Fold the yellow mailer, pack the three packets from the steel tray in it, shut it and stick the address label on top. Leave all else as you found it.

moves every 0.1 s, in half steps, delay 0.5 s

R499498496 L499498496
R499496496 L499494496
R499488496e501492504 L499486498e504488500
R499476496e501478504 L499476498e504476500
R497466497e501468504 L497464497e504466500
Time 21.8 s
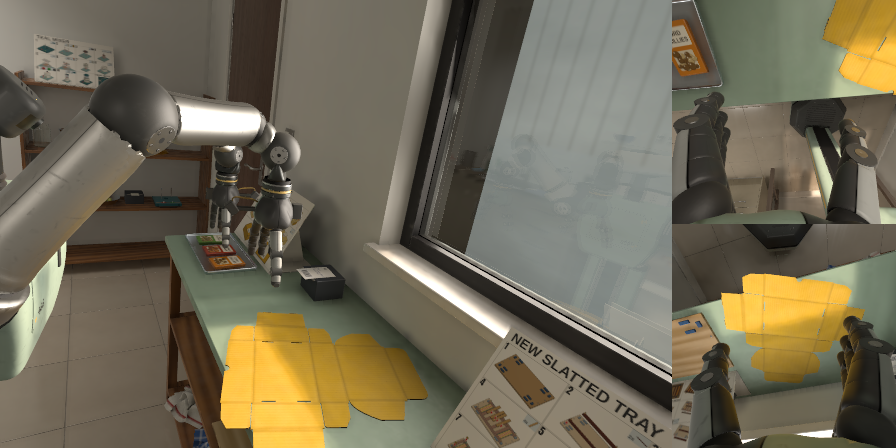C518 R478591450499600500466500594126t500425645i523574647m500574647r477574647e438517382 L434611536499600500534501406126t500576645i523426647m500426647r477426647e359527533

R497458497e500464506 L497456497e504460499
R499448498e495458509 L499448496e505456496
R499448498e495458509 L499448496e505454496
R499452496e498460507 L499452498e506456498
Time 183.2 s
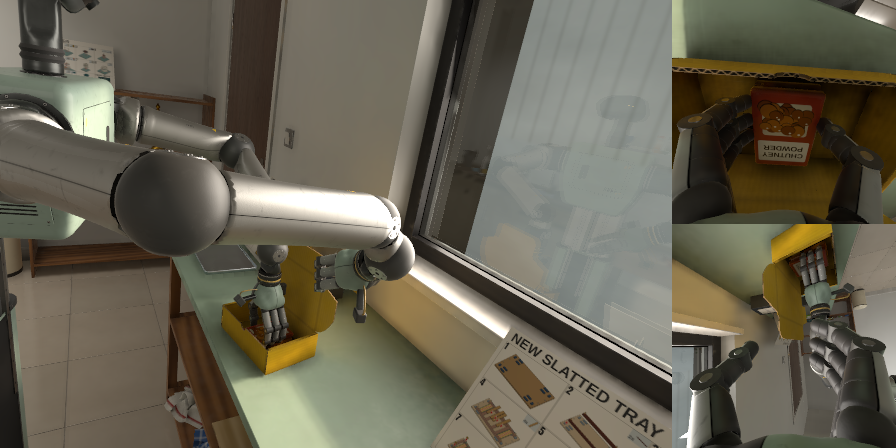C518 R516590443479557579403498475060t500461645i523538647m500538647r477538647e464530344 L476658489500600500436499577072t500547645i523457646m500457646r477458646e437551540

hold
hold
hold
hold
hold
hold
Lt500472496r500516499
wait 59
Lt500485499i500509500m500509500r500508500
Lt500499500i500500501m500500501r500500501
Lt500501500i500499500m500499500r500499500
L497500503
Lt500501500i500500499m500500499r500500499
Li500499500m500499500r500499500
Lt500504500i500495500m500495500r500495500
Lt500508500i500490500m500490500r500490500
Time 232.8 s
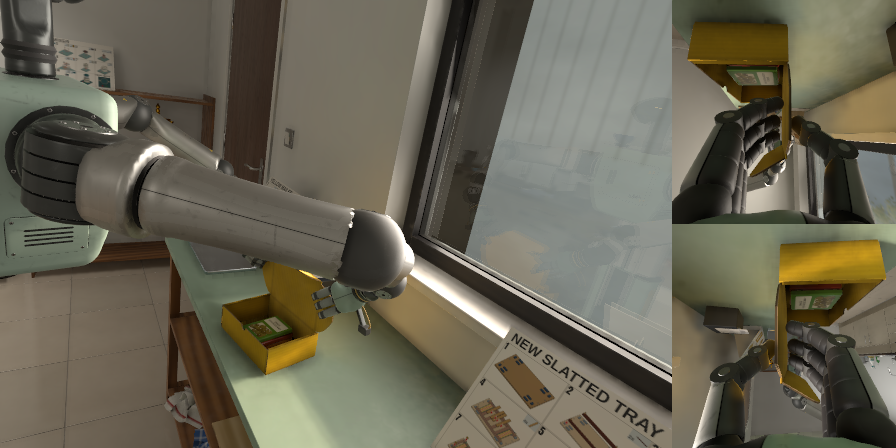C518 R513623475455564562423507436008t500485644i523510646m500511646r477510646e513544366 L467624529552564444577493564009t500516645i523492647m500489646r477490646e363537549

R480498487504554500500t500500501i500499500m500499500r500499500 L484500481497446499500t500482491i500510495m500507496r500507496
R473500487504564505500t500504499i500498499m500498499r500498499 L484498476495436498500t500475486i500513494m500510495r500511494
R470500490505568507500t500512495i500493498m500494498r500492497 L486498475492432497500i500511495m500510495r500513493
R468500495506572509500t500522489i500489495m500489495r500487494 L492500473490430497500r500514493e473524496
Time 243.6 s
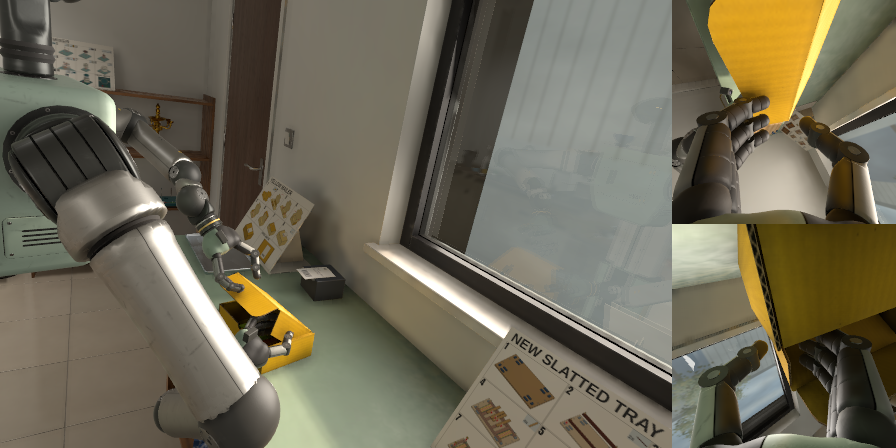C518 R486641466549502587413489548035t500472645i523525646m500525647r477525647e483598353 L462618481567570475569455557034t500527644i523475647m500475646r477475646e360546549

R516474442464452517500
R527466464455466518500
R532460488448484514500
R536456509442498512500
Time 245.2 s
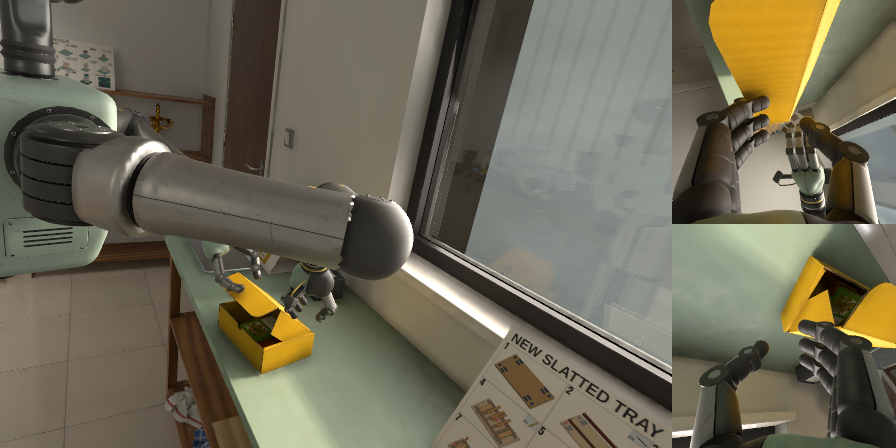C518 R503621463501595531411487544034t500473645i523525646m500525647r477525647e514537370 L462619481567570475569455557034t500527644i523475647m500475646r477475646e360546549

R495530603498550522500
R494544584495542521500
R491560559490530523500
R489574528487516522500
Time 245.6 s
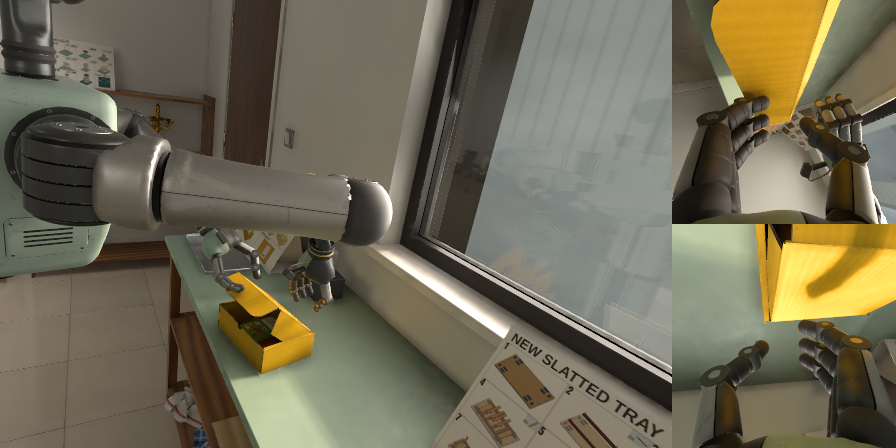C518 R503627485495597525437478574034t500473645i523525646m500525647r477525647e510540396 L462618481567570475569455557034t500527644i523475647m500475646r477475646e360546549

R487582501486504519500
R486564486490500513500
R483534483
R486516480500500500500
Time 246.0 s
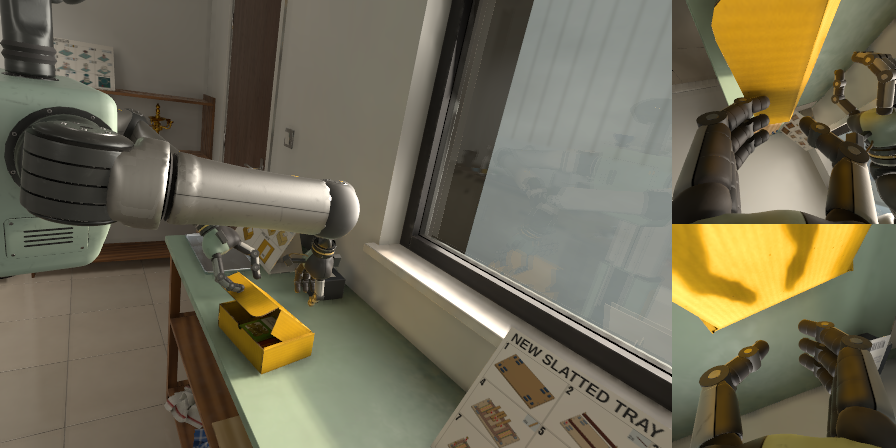C518 R502637504485596522466474591034t500473645i523525646m500525647r477525647e500548418 L462618481567570475569455557034t500527644i523475647m500475646r477475646e360546549

R488508481
R492500490
hold
R497498497
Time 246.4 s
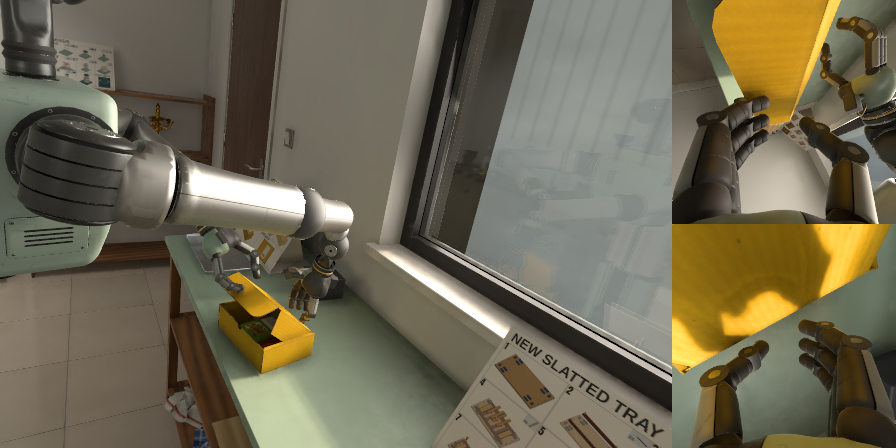C518 R498650504475596515471478593034t500473645i523525646m500525647r477525647e490555428 L462618481567570475569455557034t500527644i523475647m500475646r477475646e360546549

hold
hold
L501510502
Rt500500501 L503528507500502500500
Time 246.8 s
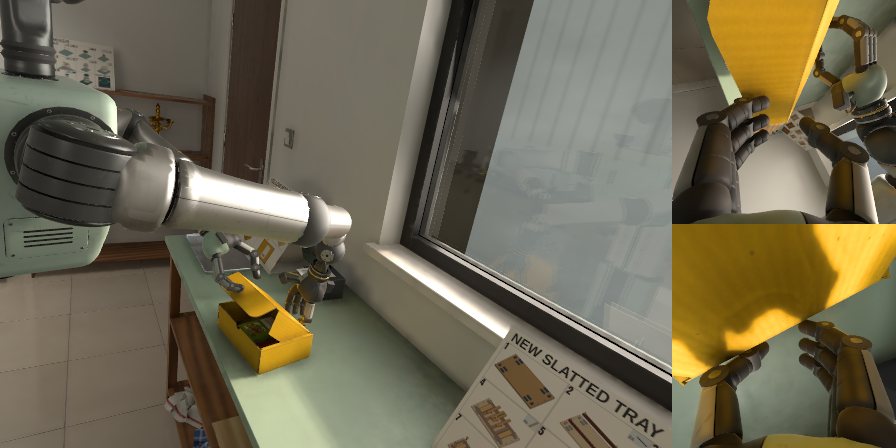C518 R497651502475596515471478593034t500473645i523525646m500525647r477525647e492556425 L462618481567570475569455557034t500527644i523475647m500475646r477475646e360546549

L509538512
L511540513i500499500
L513536512
L515532511498500501500
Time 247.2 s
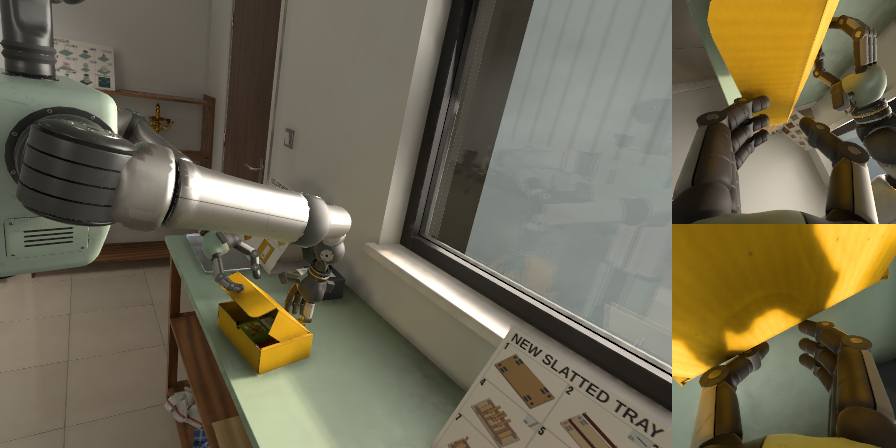C518 R497651502475596515471478593034t500473645i523525646m500525647r477525647e493556425 L462619481567570475569455557034t500527644i523475647m500475646r477475646e360547549

L516528507496500506500
L513524506491500510500
Rt500501499 L509526505487500516500t500499500i500501500r500501500
L508530503486500519500t500495499i500503499m500503499r500503499
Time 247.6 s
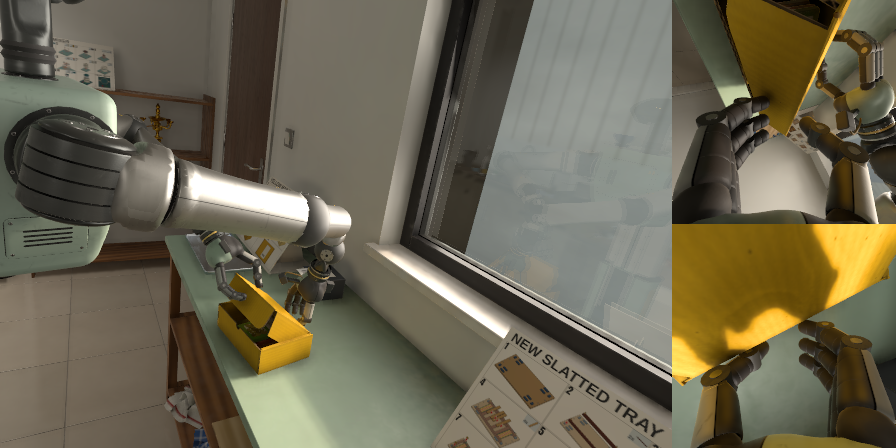C518 R497651501475596515471478593034t500473645i523525646m500525647r477525647e492556425 L464627484566570474570455556034t500527644i523474646m500475646r477475646e360551548

L508530503483500522500i500504499e536496494
L504528500482500524500t500495499i500506499
L502524499483500522500m500505499r500502500
Rt500499500 L499520498488500518500i500505499r500506499
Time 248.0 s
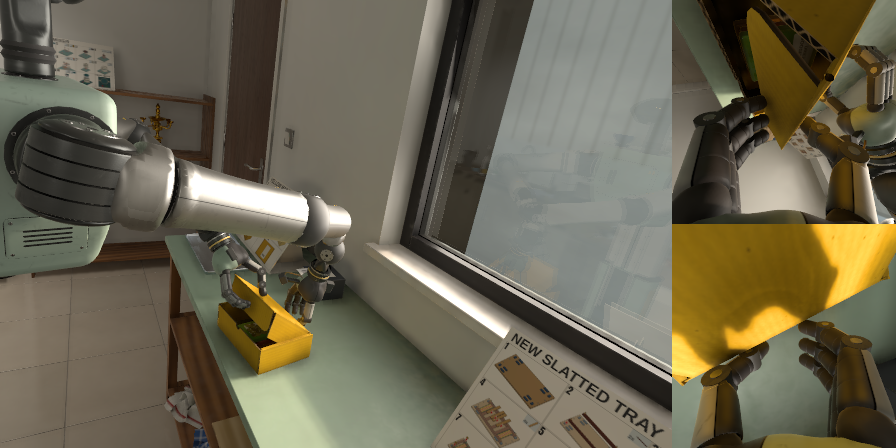C518 R497651501475596515471478593034t500473645i523525646m500525647r477525647e492556425 L467633486561573469573465559035t500527644i523472647m500475646r477475646e364552547

L493514494492500512500t500498500i500503500m500505499r500506499
L487510490m500506499
L477510479501498502500t500496500i500504499r500508498
L467504472507500495500t500493499m500507499
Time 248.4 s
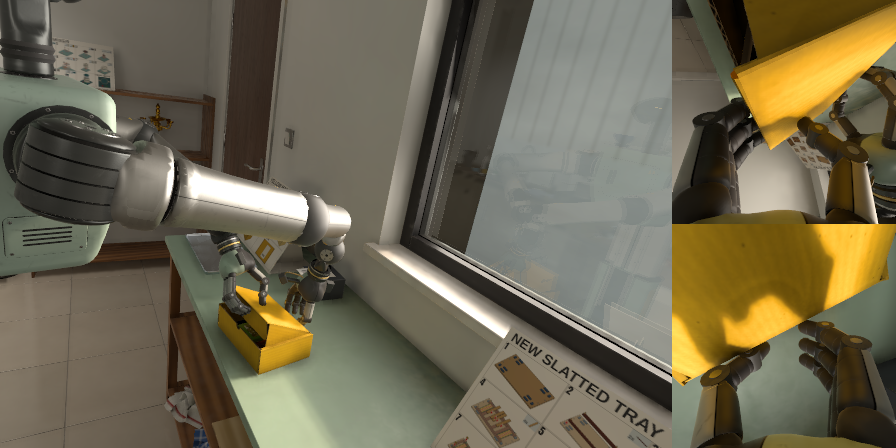C518 R497651502475596515471478593033t500474645i523525646m500525647r477525647e492556425 L467638486550577460577483562035t500525643i523473646m500472647r477472647e370552546

Rt500499500 L471500475507500495500t500490498i500506499r500505499
L483498483t500491498i500505499m500504499r500503499
R499498496 Lt500491498i500505499m500504499r500504499
Lt500492498i500505499m500504499
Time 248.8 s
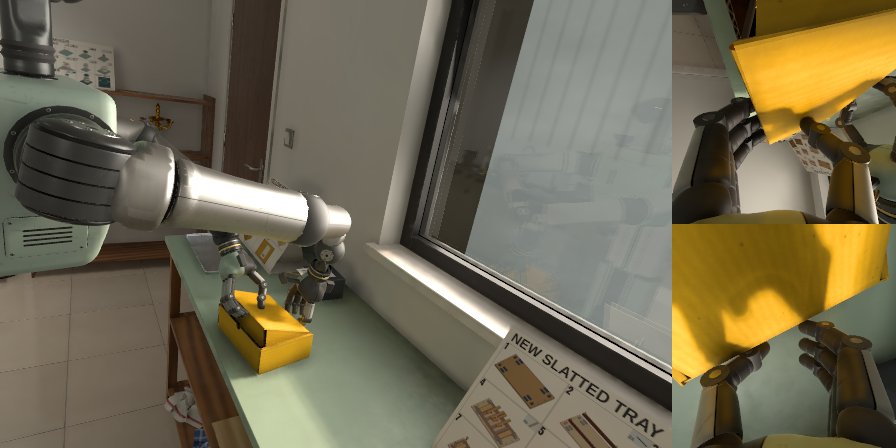C518 R497651502475596515471478593033t500474645i523525646m500525647r477525647e492556425 L465640484548578459577486563038t500529645i523472647m500473647r477474647e369553546

Lt500495500i500503500m500502500r500501501
L493506492501502497500t500498500i500502500m500501500r500499501
L486514486506500493500t500499500i500502500m500500501r500498501
L483522485510500487500m500501500r500499500
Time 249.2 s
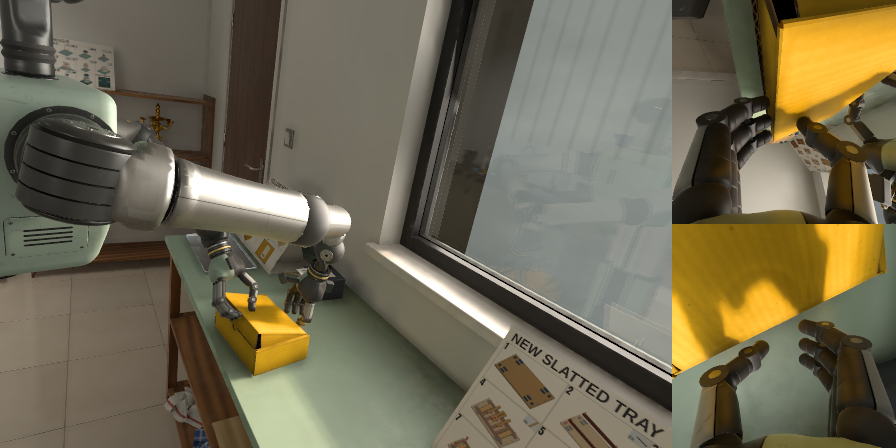C518 R497651501475596515471478593034t500473645i523525646m500525647r477525647e492556425 L461639481550577461576482562027t500523644i523476646m500479646r477480645e367553546

L486528486513500484500t500501500i500500501m500498500r500497500
L490532491515500483500t500503500i500498500m500496500r500495500
L493530494513500484500t500503500i500497500
Lt500503501i500498500
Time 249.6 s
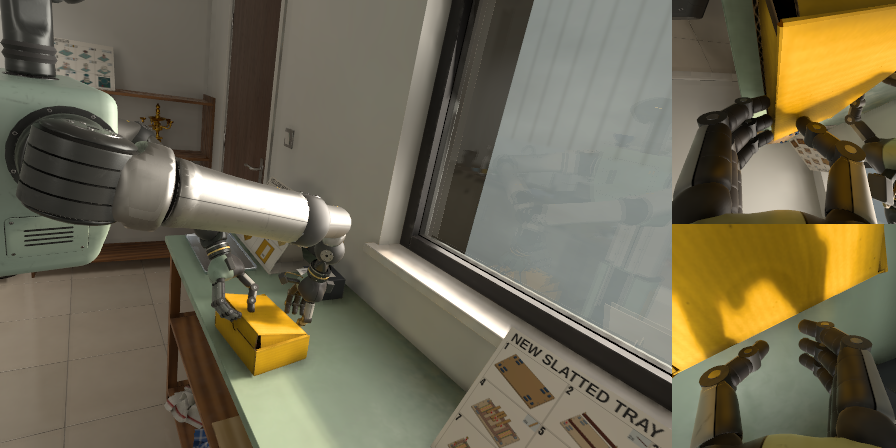C518 R497651502475596515471478593034t500473645i523525646m500525647r477525647e492556425 L461641481552577463576479562026t500524644i523477646m500479646r477480646e366555546

hold
L501500497
hold
L499498498
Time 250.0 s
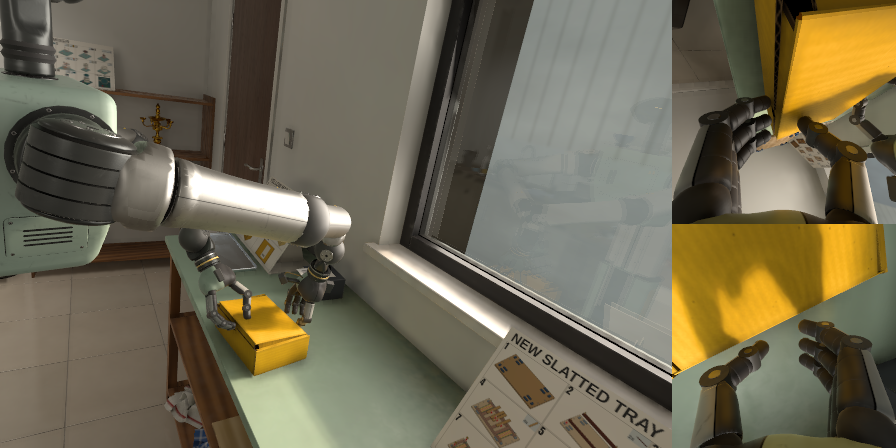C518 R497651502475596515471478593034t500473645i523525646m500525647r477525647e492556425 L459647479561573470573464559032t500526644i523476647m500476646r477476646e362561545

R500498494 L499500498502500499500t500499500
R502498493 L500504496503500497500
L500510494504500494500
L500518496506500493500
L499518496t500498499
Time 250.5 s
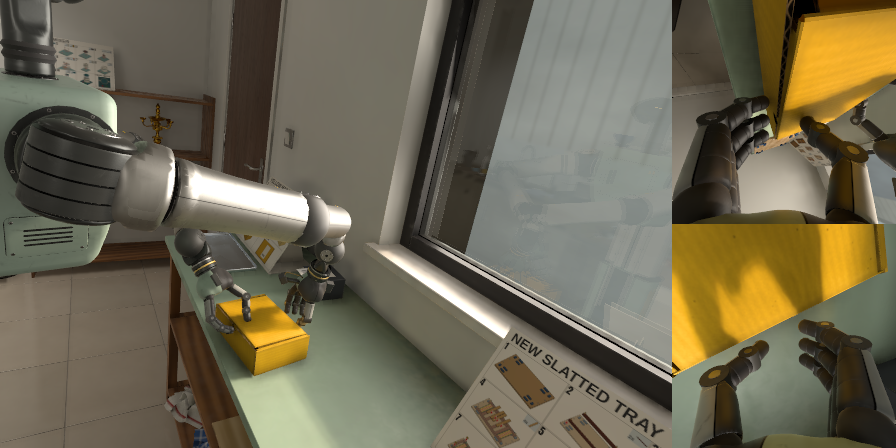C518 R497651502475596515471478593034t500473645i523525646m500525647r477525647e492556425 L459648479562573470572463559035t500528645i523475647m500475647r477475646e361562545

L499512496
L499510496t500497499
L499510498
Lt500496500
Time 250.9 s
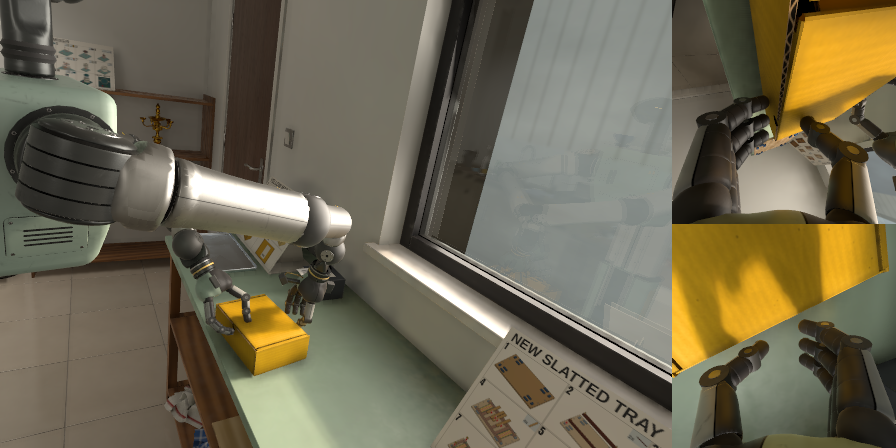C518 R497651501475596515471478593034t500473645i523525646m500525647r477525647e493556425 L459650479564572473571458557035t500528645i523475647m500475647r477475646e360564544

Lt500495500
R499498496
hold
R500492496t500502500i500498500m500498500r500498500 L494498496t500494500
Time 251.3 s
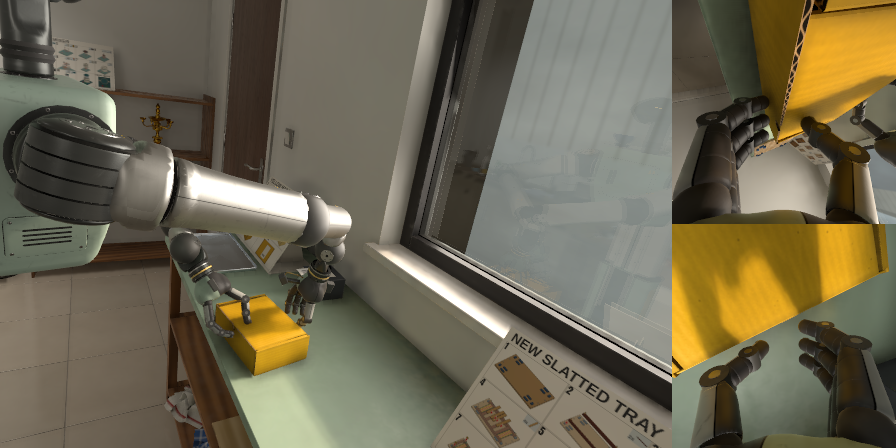C518 R497651501475596515471478593034t500473645i523525646m500525647r477525647e493556425 L459650479566571473570457557036t500529645i523475647m500475647r477475646e360565544

R503478497501502497500t500504499m500497499r500497499 L488478492501502502500
R503458492499502492500t500500501i500499500m500499500r500498500 L476446494502504499500t500494499
R501440480497498486500t500502500i500499500m500499500r500498500 L457416506503504497500t500500499
R497434465494494485500t500508498i500496499m500496499r500495499 L442406523t500502500
R497436449490488485500t500501500i500499500m500499500r500501500e523440482 L434414541497498499500t500503500e406432513
R500444440485486484500r500501500e520426490 L445432556487492499500
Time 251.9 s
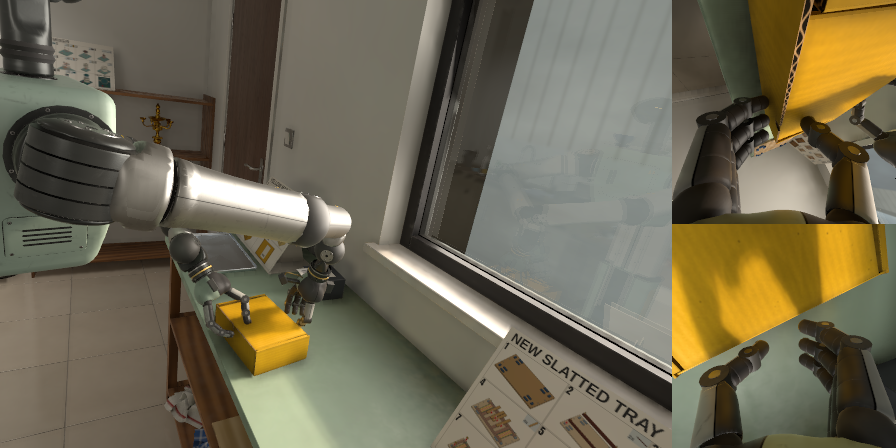C518 R497650501475596515471478593033t500474645i523524646m500524647r477524647e494555423 L458650479565571474570457557034t500527645i523475647m500475647r477475646e359564544

R502454439487486488500m500502501e516430487 L472462565471484498500
R507464437488490492500r500501500e513436480 L499486574457476500500
R516474431494494496500i500501500e521442461 L514500580448470499500
R519482432497498499500 L520506583444466499500
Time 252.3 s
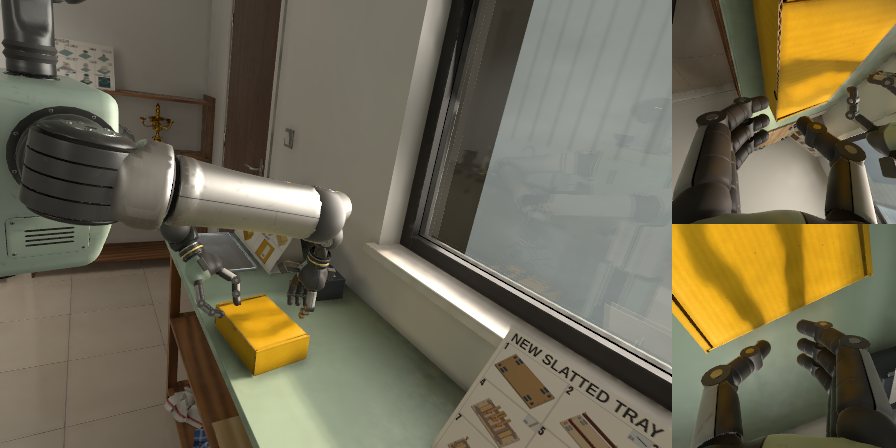C518 R498638496485598512467484593026t500478644i523522646m500522646r477521646e500546417 L449632482566570473570455555032t500525645i523475647m500475647r477475646e343552548

R515488445 L520506583441464497500
R508492465 L520506583441464497500
R500496485 L520506583444464499500
L520506583444464499500
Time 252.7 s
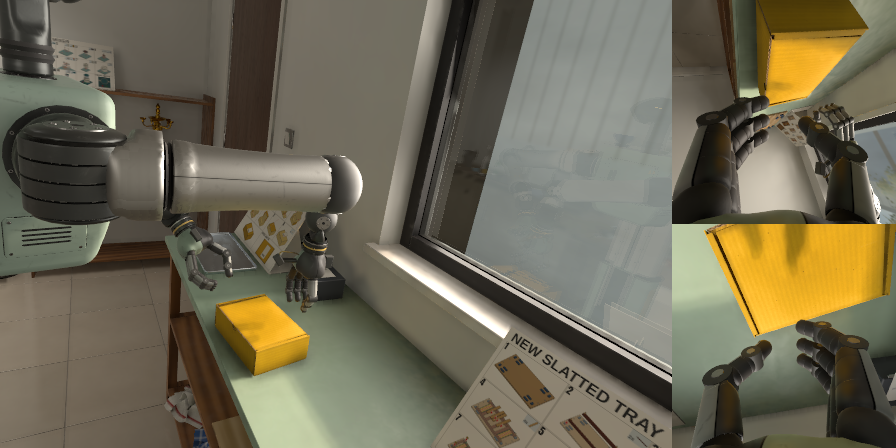C518 R499629483493600502458495590029t500476645i523522646m500523647r477522646e505531411 L444625497571563467561470574033t500526645i523475647m500475647r477475646e329547546

L519506581443464497500
L519506581443464497500
R500498496 L520506578441464497500
L520504578442464499500
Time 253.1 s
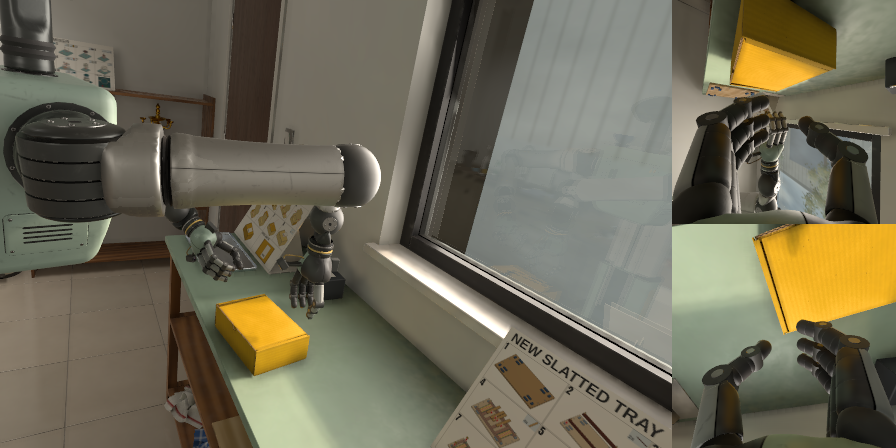C518 R502627473493600501457496590029t500476645i523523646m500523647r477523646e508529403 L449627515581546464537507592033t500526645i523475647m500475647r477475646e327550544

L518506579442462499500
L520506578444462499500
L523506568445466498500e524538495
L534508558448466499500e531538496
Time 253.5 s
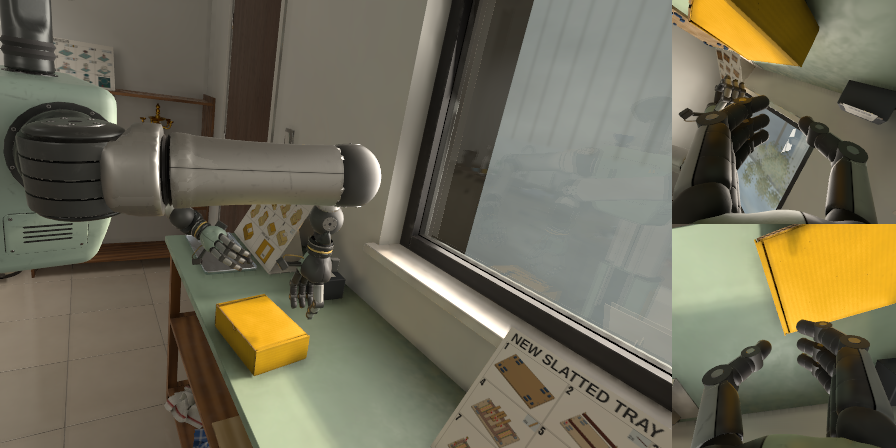C518 R501627473493600501457496590029t500476645i523523646m500523647r477523646e508529404 L453628534590530470513547587033t500526645i523475647m500475647r477475646e329557543

L552514540448466499500e542546492
L566520521450468498500e554550485
L577526510450468498500
L575524505455472501500
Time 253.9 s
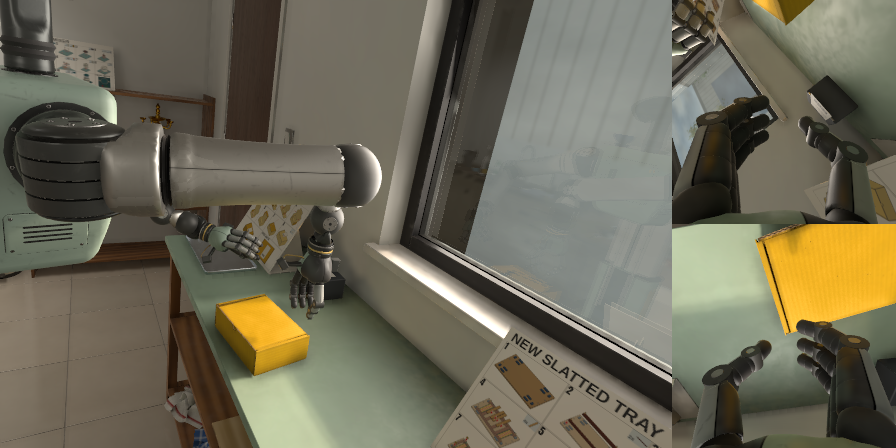C518 R501627473493600501457496590029t500476645i523523646m500523647r477523646e508530403 L458629551597520485493580560033t500526645i523475647m500475647r477475646e332565542

L558520501466478501500
L534510499478484500500
L514504497
L503498497
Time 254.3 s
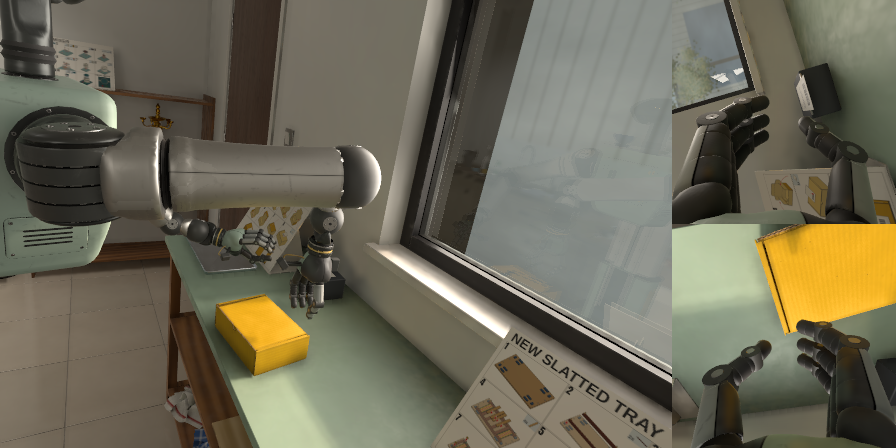C518 R501627473493600501457496590029t500476645i523523646m500523647r477523646e508530403 L470633560599516501484596523033t500526645i523475647m500475647r477475646e343575539

hold
hold
hold
hold
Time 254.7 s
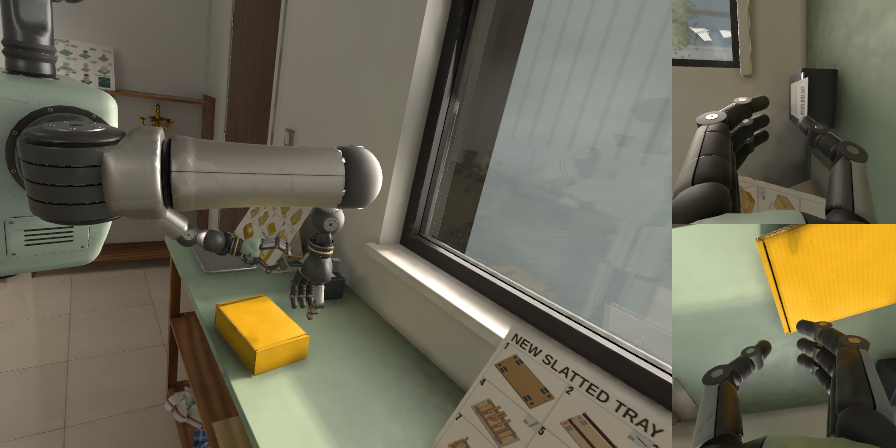C518 R502627473493600501457496590029t500476645i523523646m500523647r477523646e508530403 L481637561598517512483599498033t500526645i523475647m500475647r477475646e349581536

R500500496 L501496497
hold
L500496496
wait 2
L500520496500498500500t500499500i500502500m500501500
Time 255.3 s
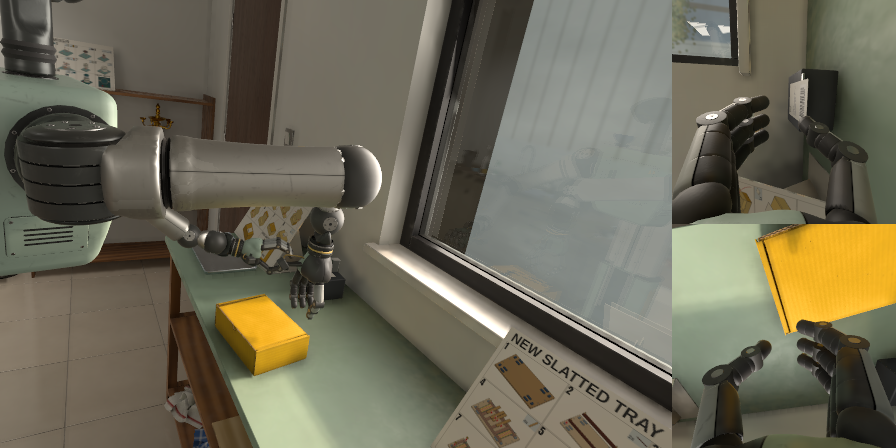C518 R502627473493600501457496590029t500476645i523523646m500523647r477523646e508530403 L481637561598517512483598498033t500526645i523475647m500475647r477475646e349581536

L503540492t500496500i500505500m500505500r500504500
L512544493i500505500
L522534500t500496500i500506500m500505500
L529520502t500496500i500506500m500505500r500504500
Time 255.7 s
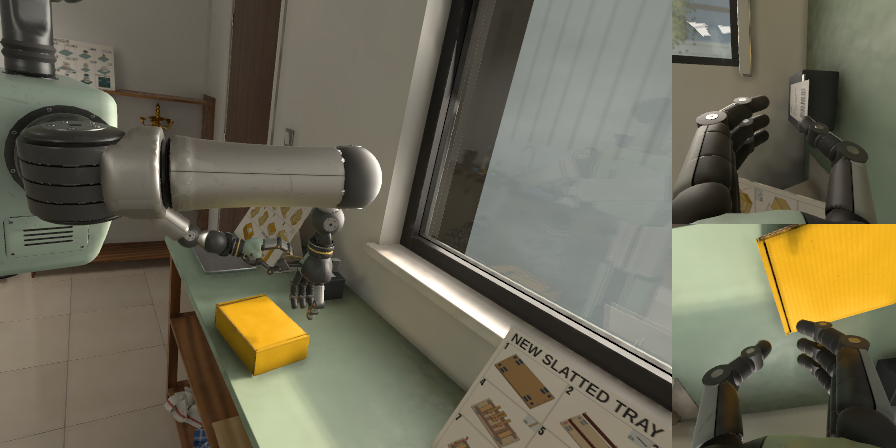C518 R502627473493600501457496590029t500476645i523523646m500523647r477523646e508530403 L481637561598517512483599498033t500526645i523475647m500475647r477475646e349581536

L530512501t500496500i500506500m500505500r500504500
L529504502t500496500i500506499m500505500
L527500502t500496500i500506499m500505500r500504500
L522498500t500496500i500505500m500505500r500504500
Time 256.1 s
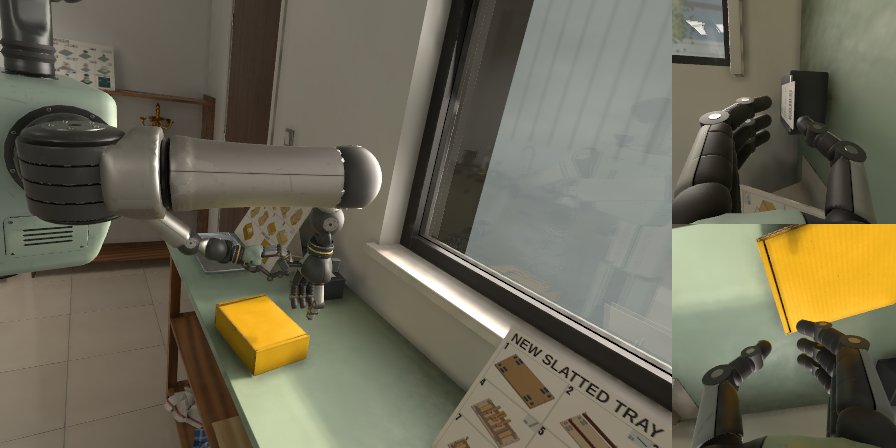C518 R502627473493600501457496590029t500476645i523523646m500523647r477523646e508530403 L483645560598517513483599498026t500523645i523479647m500479647r477478646e355586532

L515498500t500496500i500504500m500505500
L511498500t500496500i500504500m500505500r500504500
L506496500t500496500i500505500m500505500r500504500
L503496497t500496500m500505500r500504500
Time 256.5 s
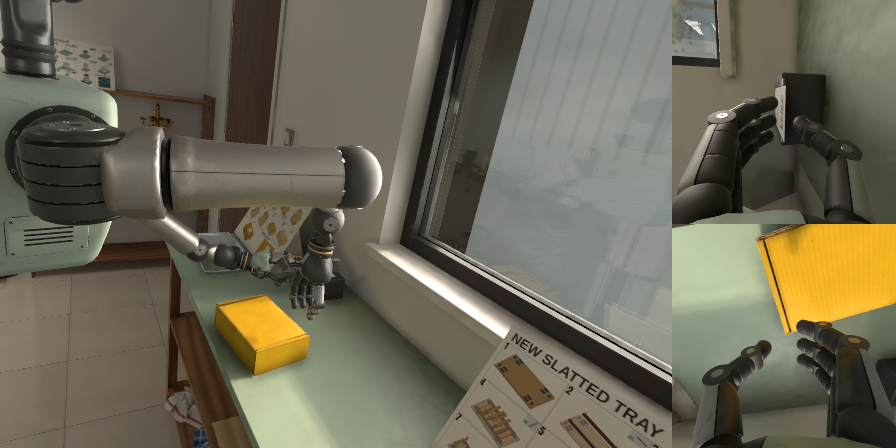C518 R502627473493600501457496590029t500476645i523523646m500523647r477523646e508530403 L490648561598517513483599498016t500519645i523486646m500485647r477482646e362589530

Lt500496500i500504500m500505500r500504500
Lt500496500i500503500r500504500
Lt500496500r500504500
L497494497t500495500i500501500m500501499r500504500
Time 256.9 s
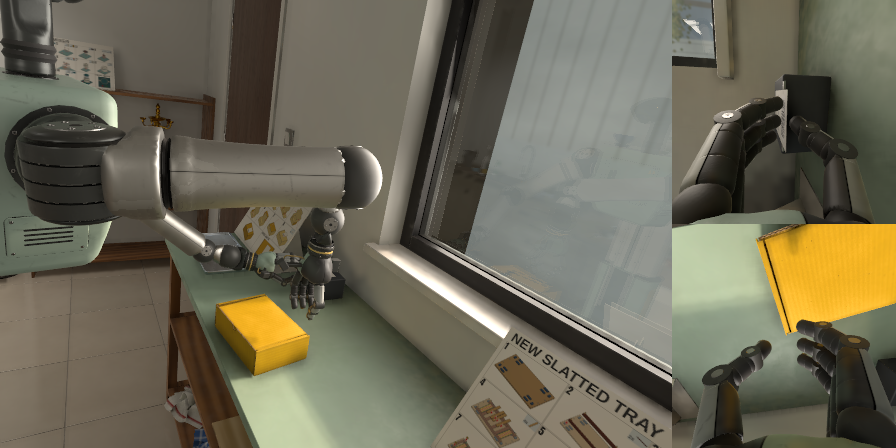C518 R502627473493600501457496590029t500476645i523523646m500523647r477523646e508530403 L493648562598517513483598498006t500515645i523491646m500491647r477486646e365589529

L492488497t500500499r500504501
L483478496t500495497i500504498m500504498r500501499
L469470493t500485492i500509496m500509496r500505497e466478524
L458462493t500477487i500512494m500513494r500509494
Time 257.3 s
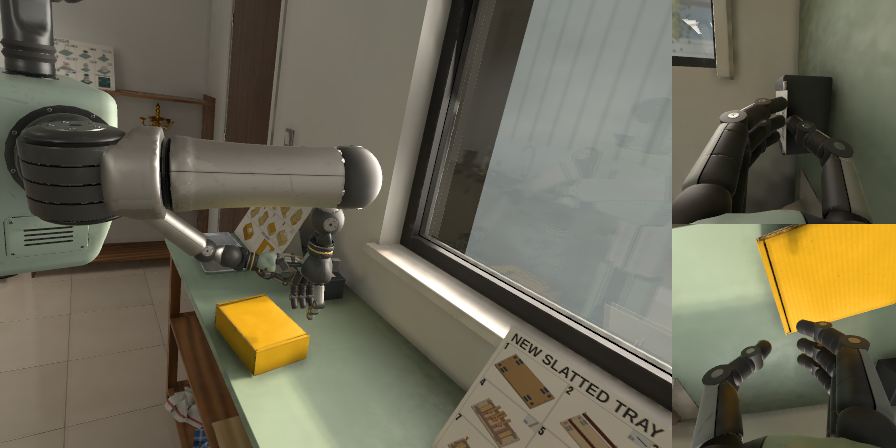C518 R502627473493600501457496590029t500476645i523523646m500523647r477523646e508530403 L494648562598517513483598498000t500511645i523494647m500494647r477491646e365589529

L457452495t500476487i500511495m500516493r500510495
L458444493t500480489m500518492r500507497
L462436491t500484491m500522490
L470436495m500526487r500502500
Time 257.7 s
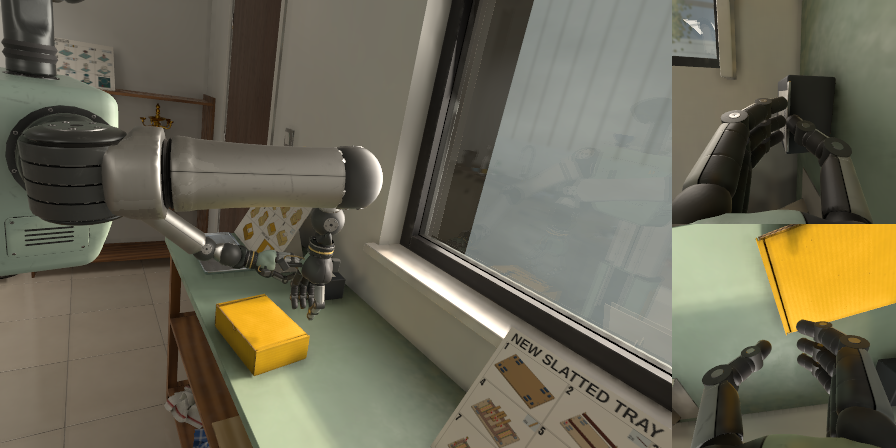C518 R502628473493600501457496590029t500476645i523523646m500523647r477523646e508530403 L492645561598517513483598498000t500510645i523496646m500495646r477495646e360586532

L479446495i500502500m500527486
L490466495
hold
Lt500486492m500527485r500501499
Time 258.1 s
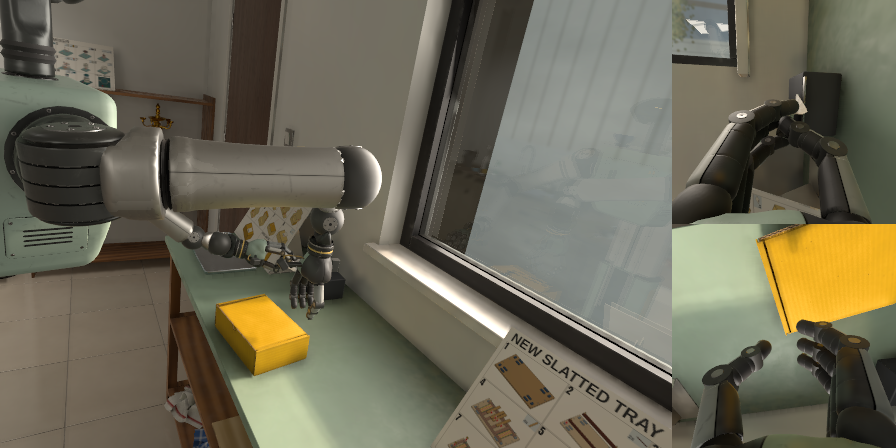C518 R502627473493600501457496590029t500476645i523523646m500523647r477523646e508530403 L482634560598518513483598498000t500502641i523508641m500491648r477504641e347579538

L499498498
hold
Lt500487493m500528485
hold
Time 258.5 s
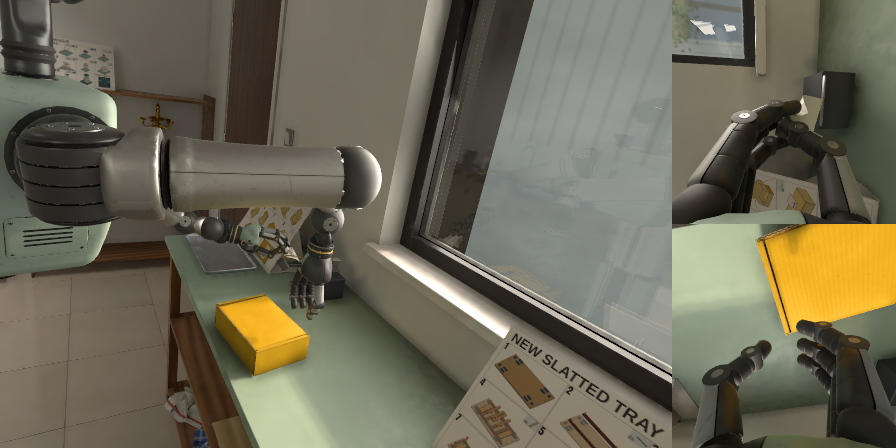C518 R502627473493600501457496590029t500476645i523523646m500523647r477523646e508530403 L479625560598517513483598498000t500502641i523509641m500492648r477505641e342575539

L497498499
hold
Lt500487494m500529484
hold
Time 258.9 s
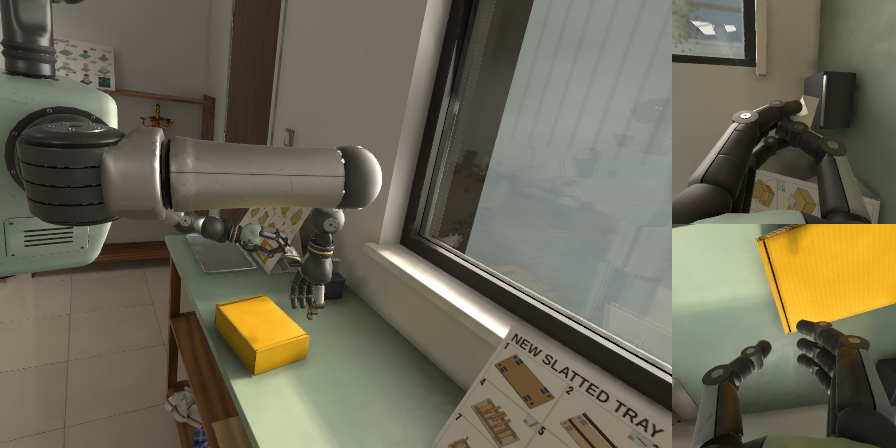C518 R502627473493600501457496590029t500476645i523523646m500523647r477523646e508530403 L479625560598517513483598498000t500502641i523510641m500492648r477506640e342575539

hold
L494494474500496500500i500501499m500530482
L487492449499492503500e487498499
L477490421500488504500e480498497
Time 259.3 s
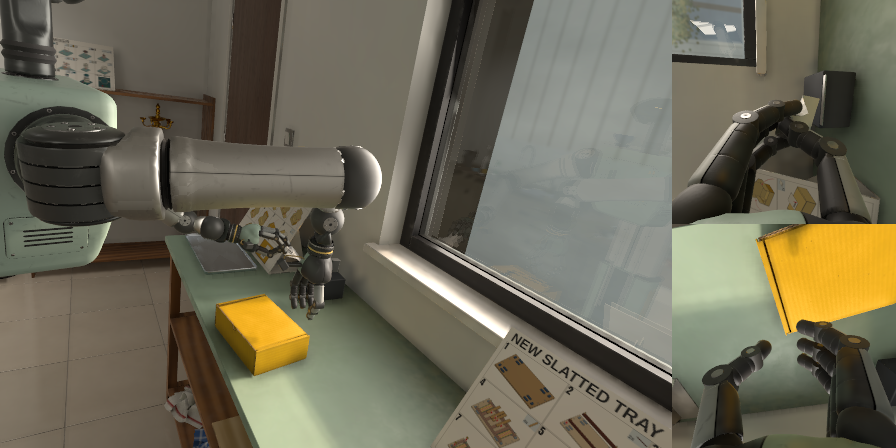C518 R502627473493600501457496590029t500476645i523523646m500523647r477523646e508530403 L478625560598517513483598498000t500502642i523510641m500492648r477506640e342575539

L471486400500486504500e480508493
L470486391500484504500m500531481e484518487
L472488395497484503500e493528483
L473488394497484503500e504538477
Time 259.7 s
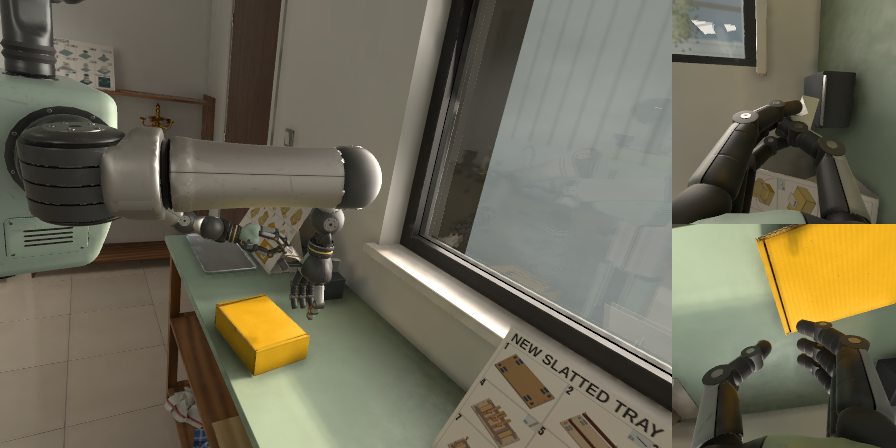C518 R502627473493600501457496590029t500476645i523523646m500523647r477523646e508530403 L478625557597518515483598497000t500502642i523510640m500492649r477506640e340574539

L472488391500484504500e512552470
L470486387500484504500e522566459
L470488385500484504500t500488494m500532480e534582444
L475490394500484504500e542590427
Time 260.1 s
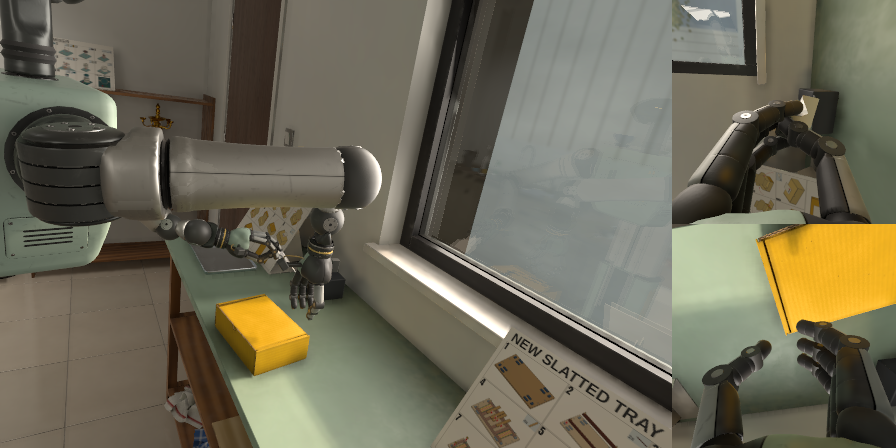C518 R502627473493600501457496590029t500476645i523523646m500523647r477523646e508530403 L472622537594521525479598495000t500502642i523511640m500492649r477506640e336577537

L485496403500486504500
L505504425501490502500t500489495m500532481r500501500e538576416
L521512444500494500500e528558424
L532518455
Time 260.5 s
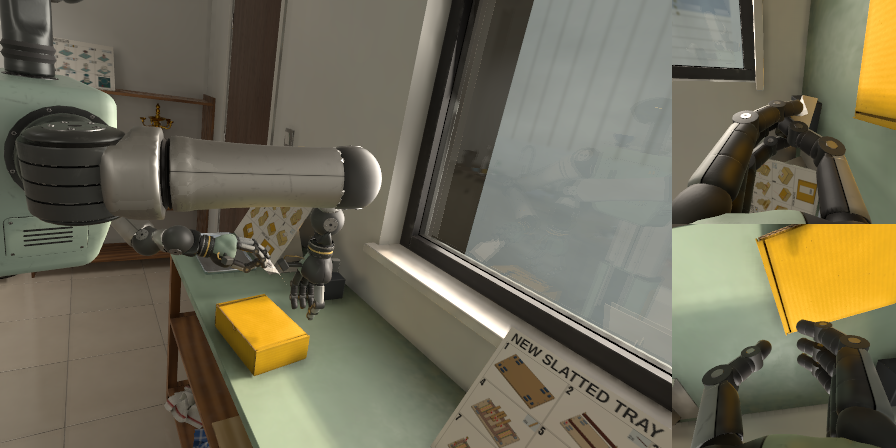C518 R502627473493600501457496590029t500476645i523523646m500523647r477523646e508530403 L465620514590525535477597490000t500502642i523511640m500492649r477506640e340590528

L533522459
L523526465
R494498502 L508530471
R479502519499500503500 L491532478
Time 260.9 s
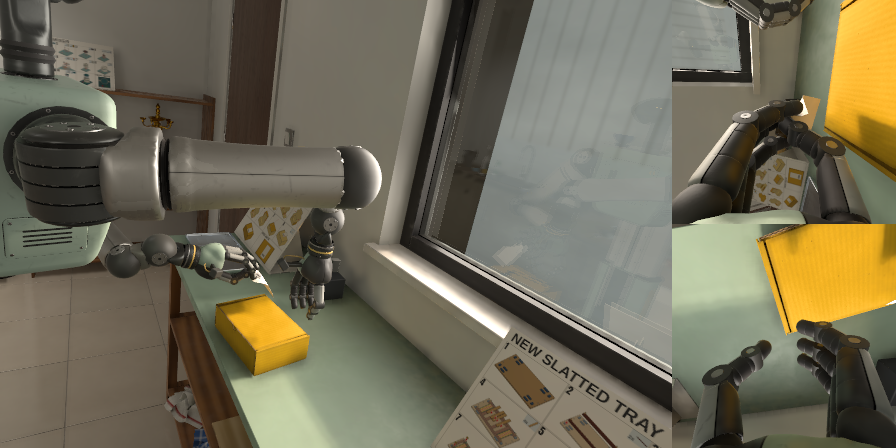C518 R502627473493600501457496590029t500476645i523523646m500523647r477523646e508530403 L464620495586528542475596488000t500502643i523511640m500492649r477506640e347606512

R460506541497500503500e476504554 L480532482t500490495m500532479e481510479
R441512562495500504500e462510579 L477530485e471512475
R430516573494500507500e451518588 L475532486e474510478
R437526559 L480532487
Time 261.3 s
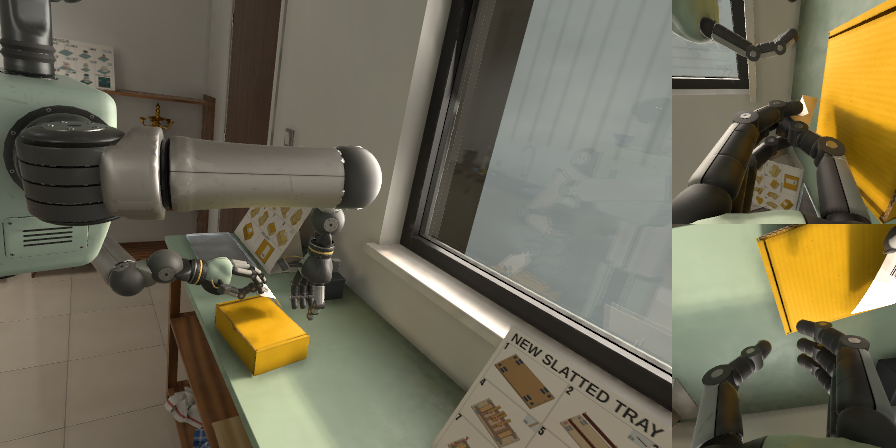C518 R502627473493600501457496590029t500476645i523523646m500523647r477523646e508530404 L470625487586528543475596488000t500502643i523511640m500492649r477506640e352611503

R449536539 L484530487
R459544521 L489524487
R467546509 L492518490
R475542503
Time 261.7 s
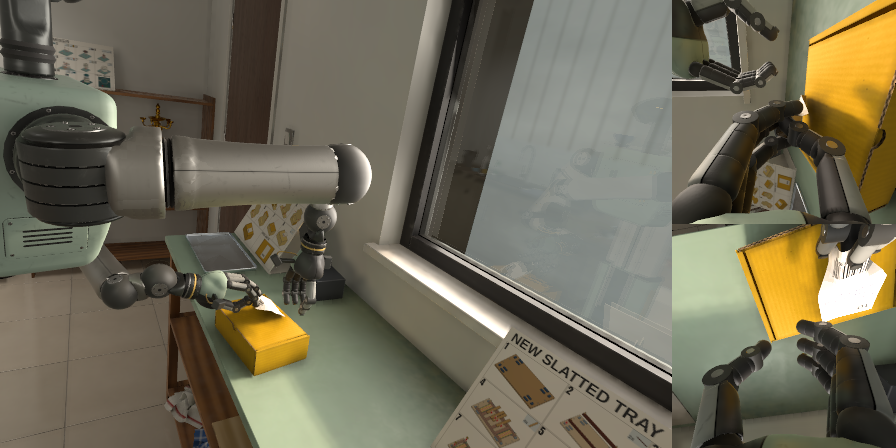C518 R493630483490599498457497590029t500476645i523523646m500523647r477523646e501532418 L467633483586528543475596487000t500503643i523511640m500492648r477506640e347614498

R484536502
R491528499502500499500 L499498498
R495518498
R498512494
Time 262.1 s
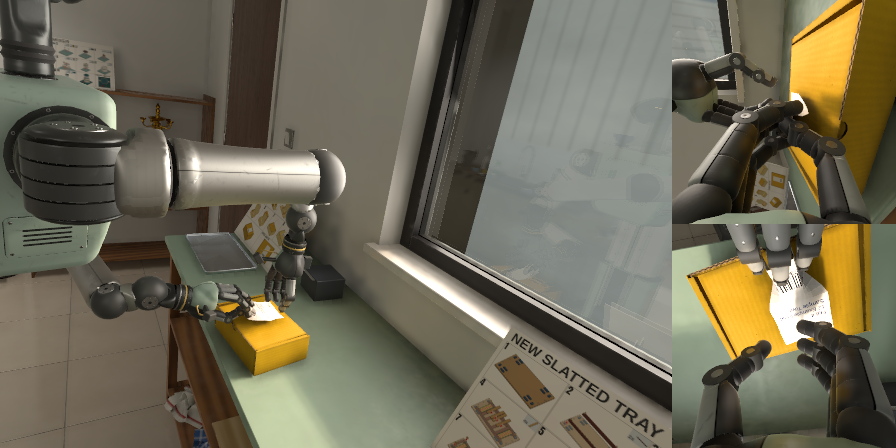C518 R482638491488599497457498590029t500476645i523523646m500523647r477523646e495539426 L464639481586527542476596488000t500503643i523511640m500492648r477506640e345614497

Ri500501501r500502502
Rr500503502
hold
Rr500504503
